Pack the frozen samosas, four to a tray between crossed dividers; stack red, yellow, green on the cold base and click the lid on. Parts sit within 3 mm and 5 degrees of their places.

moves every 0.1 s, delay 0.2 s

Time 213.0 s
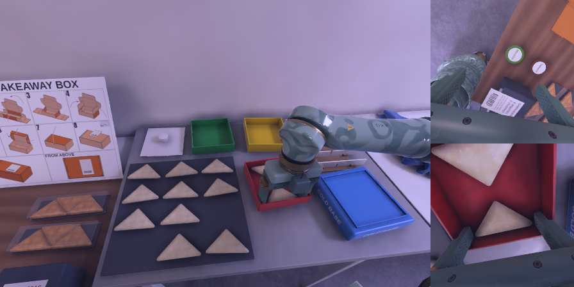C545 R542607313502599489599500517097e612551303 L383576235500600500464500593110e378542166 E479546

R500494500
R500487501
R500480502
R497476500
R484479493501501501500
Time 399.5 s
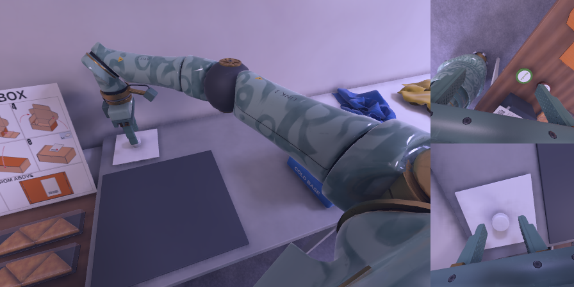C545 R437594359500600500524500403050e505539333 L390572195500600500436500576110e408538128 E460546

R499504502
R497510503501500500500
R498514502
R500514501
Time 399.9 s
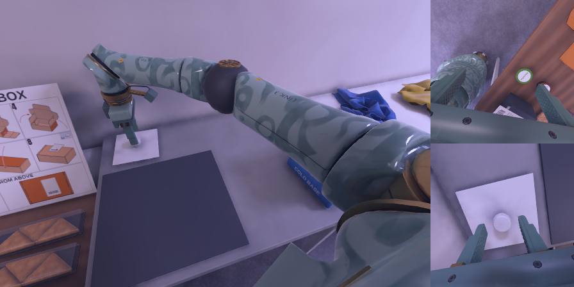C545 R437595359500600500524500403050e505540333 L390572195500600500435500576110e408538128 E460546

R501514500
R500512499
R500507499
hold
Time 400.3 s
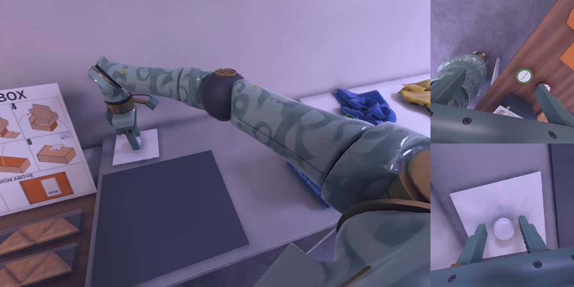C545 R437602360500600501524501403050e504543331 L390572195500600500435500576110e408538128 E460546

hold
R501499500500500500460
R500500500500500500460
R500500500500500500460
R500500500500500500490
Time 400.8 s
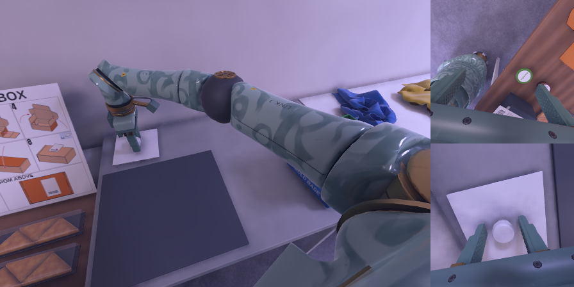C545 R437603360500600501524501403045e504544331 L390572195500600500435500576110e408538128 E460546

R501498500500500500490
R503490501500500500490
R507481504
R521477510500499500500
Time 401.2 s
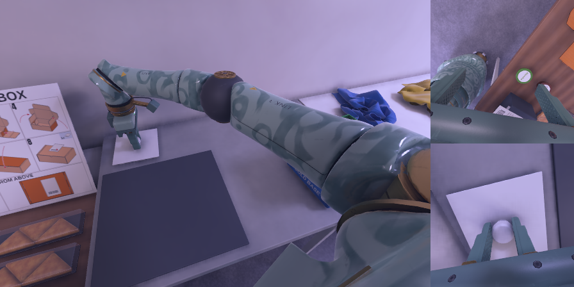C545 R437602360500600501524501403030e504544331 L390572194500600500435500576110e408538128 E460546

R535477517500498500500
R545478521499498500500
R548478520499498500500
R550479515499498500500
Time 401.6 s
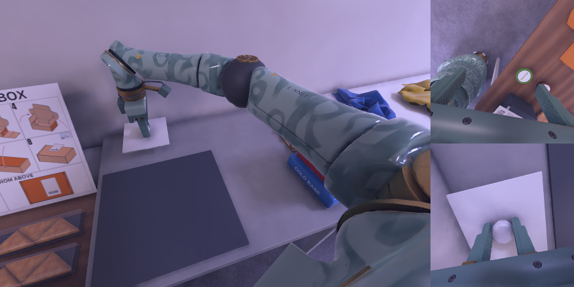C545 R448593365499600501526502404030e513540337 L390572194500600500435500576110e408538128 E460546

R552479511500498499500
R553479507500498499500
R553479505499498500500
R553481500499498500500
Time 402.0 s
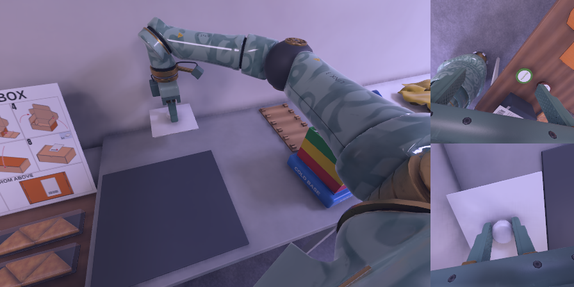C545 R470584372499600502529502404030e535535345 L390572194500600500435500576110e408538128 E460546

R554481496499498499500
R553481494499498499500
R553482492
R553483489500499499500
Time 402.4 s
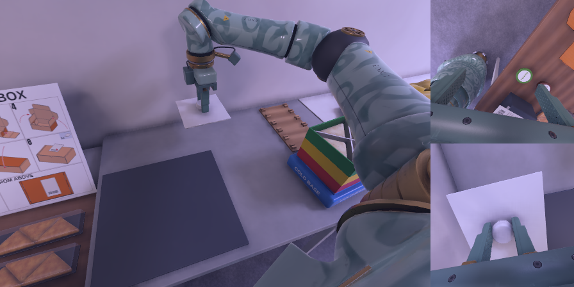C545 R493576371499600501532501405030e558530345 L390572194500600500435500576110e408538128 E460546

R552483486500498499500
R553483484
R552484483499498499500
R552485482
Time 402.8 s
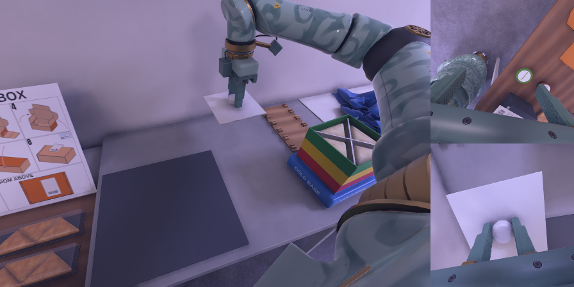C545 R516569366499600502534502406030e579528339 L390572194500600500435500576110e408538128 E460546

R552487481499499500500
R551491479499499500500
R551494476500498499500
R551497475
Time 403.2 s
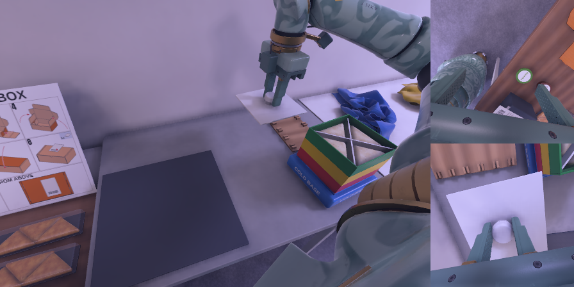C545 R538563358499600501536502407030e598530328 L390572195500600500435500576110e408538128 E460546

R551499475499499499500
R549499476e529505455
R544499478499499499500e525495454
R533500482e518492462
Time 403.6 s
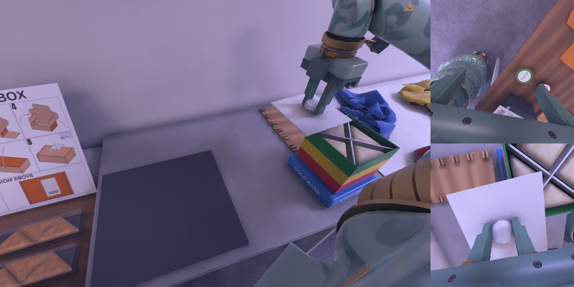C545 R560562348499600501538502408030e614535310 L390572195500600500435500576110e408538128 E460546

R522500487500499499500e511492472
R512500494e506494484
hold
hold
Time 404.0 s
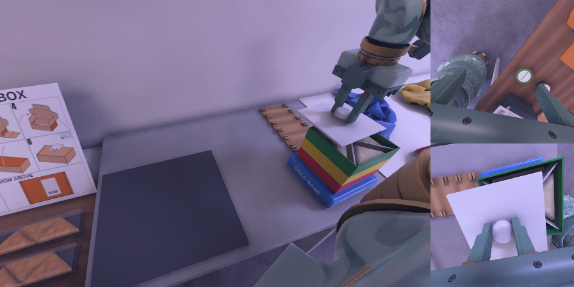C545 R573563341500600501540501408030e622532294 L390572194500600500435500576110e408538128 E460546

hold
hold
R503499495501501502500
R507499489501501503500
R510500485
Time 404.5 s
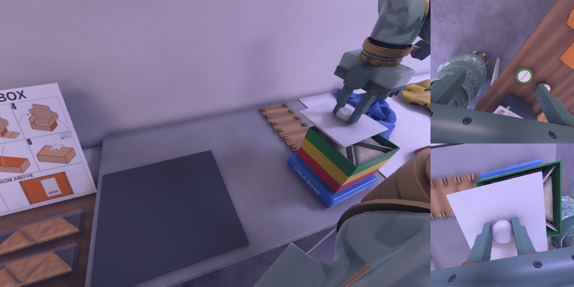C545 R573563341499600501540501408030e622532293 L390572194500600500435500576110e408538128 E460546

R510501485
R508503488
R505503492
R503502496
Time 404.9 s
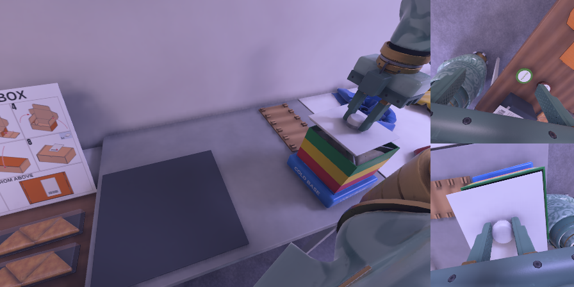C545 R577563335497600502539503408030e625533284 L390572195500600500435500576110e408538128 E460546

R501501498
R501502499500500501500
R501502500501500503500
R500502500
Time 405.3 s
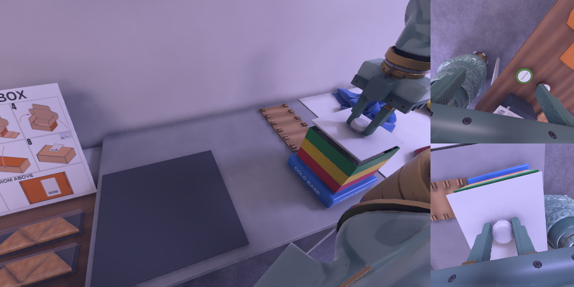C545 R578564333497600502539503408030e625534281 L390572194500600500435500576110e408538128 E460546

R500503500
R500503500
R501502500
R502501499
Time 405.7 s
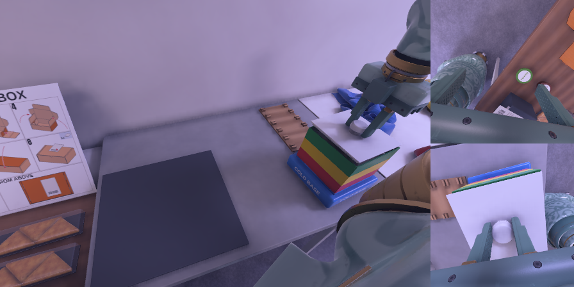C545 R579566333495600502539504408030e625535280 L390572195500600500435500576110e408538128 E460546

R503500498
R502501499500500499500
R501502500499500497500
R499503500499500497500
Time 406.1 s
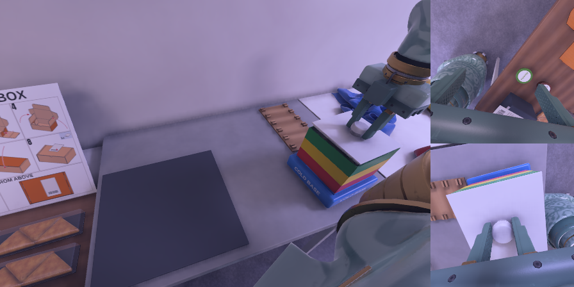C545 R579567333495600503539505408030e626536279 L390572195500600500435500576110e408538128 E460546

R499503500499500497500
hold
R500500500
R500500500
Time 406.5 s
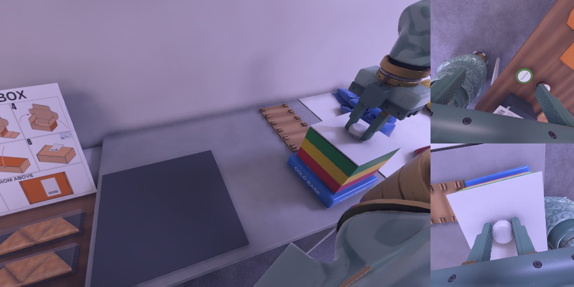C545 R579568333499600501539501408030e625534280 L390572194500600500435500576110e408538128 E460546

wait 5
R499500499
hold
hold
hold
R500501500
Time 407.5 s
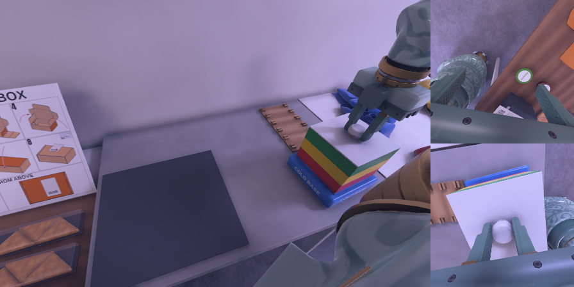C545 R579568333499600501539501408030e625534280 L390572195500600500435500576110e408538128 E460546

R500504500
R500506500
R500507500e500507500
R500507500
hold
R500504500
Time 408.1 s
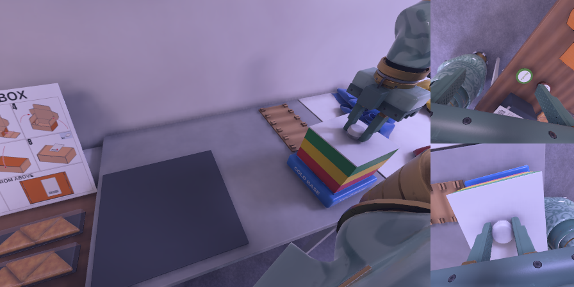C545 R579569333499600501539501408030e625535281 L390572195500600500435500576110e408538128 E460546

R500501500
R500499500
R499497500
R499496500
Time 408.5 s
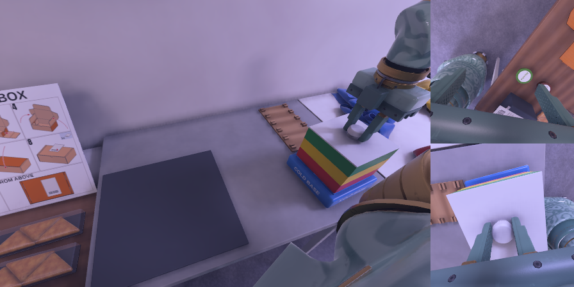C545 R579569333499600501539501408030e625536281 L390572195500600500435500576110e408538128 E460546

hold
hold
hold
R500500500
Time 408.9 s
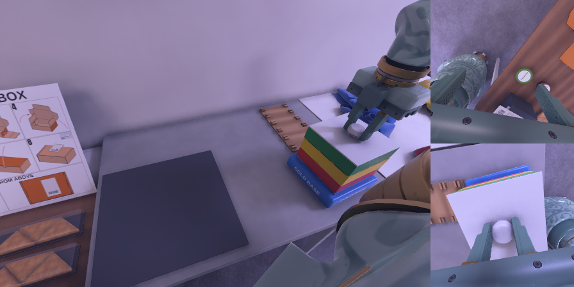C545 R579568333499600501539501408030e625535281 L390572195500600500435500576110e408538128 E460546

R500501500
hold
R500500499500500500520
hold
hold
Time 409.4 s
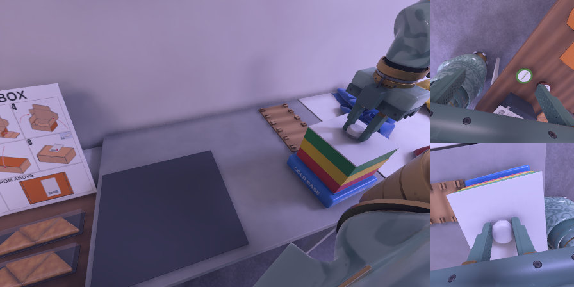C545 R579569333499600501539501408030e625535281 L390572195500600500435500576110e408538128 E460546

hold
hold
hold
hold
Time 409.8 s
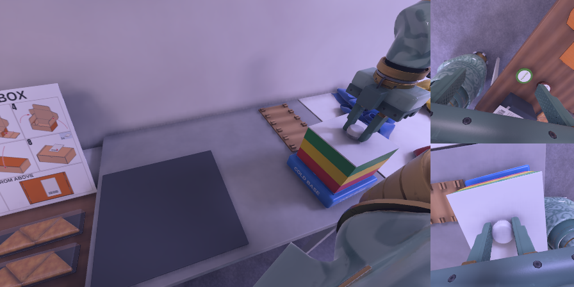C545 R579569333499600501539501408030e625535281 L390572195500600500435500576110e408538128 E460546

hold
R500487500
R497475500
R480476501
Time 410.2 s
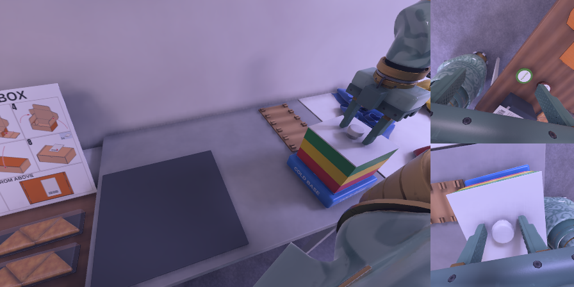C545 R579568333499600501539501408050e625535281 L390572195500600500435500576110e408538128 E460546

R462481502
R449488502
R443494502
R442498502
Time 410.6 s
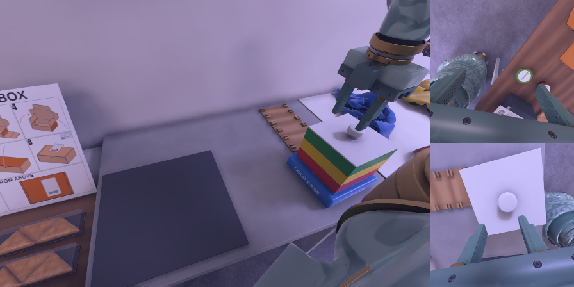C545 R567558333500600501539501408050e623531291 L390572195500600500435500576110e408538128 E460546

R446500501
R460502500
R473504500
R487503500
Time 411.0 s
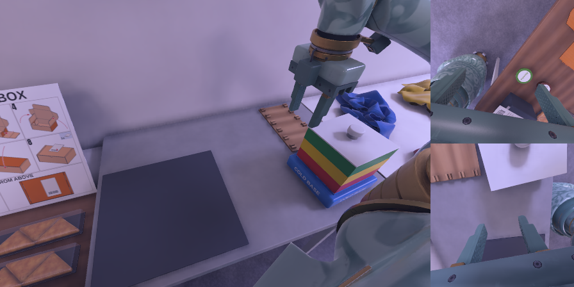C545 R544557334500600501539501408050e610530315 L390572195500600500435500576110e408538128 E460546

R496501500
hold
hold
hold
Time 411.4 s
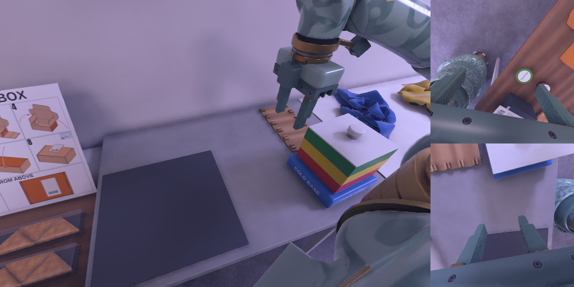C545 R539559334500600501539501408050e605530321 L390572195500600500435500576110e408538128 E460546

hold
hold
hold
hold
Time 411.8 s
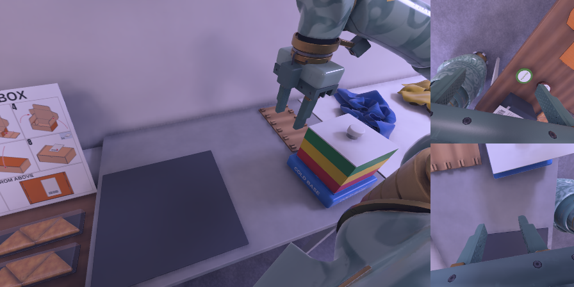C545 R539559334500600501539501408050e605530321 L390572195500600500435500576110e408538128 E460546

hold
hold
hold
hold
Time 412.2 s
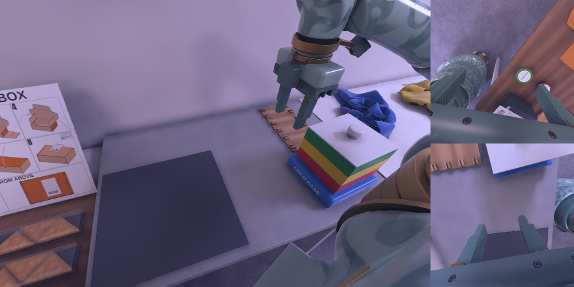C545 R539559334500600501539501408050e605530321 L390572195500600500435500576110e408538128 E460546

done
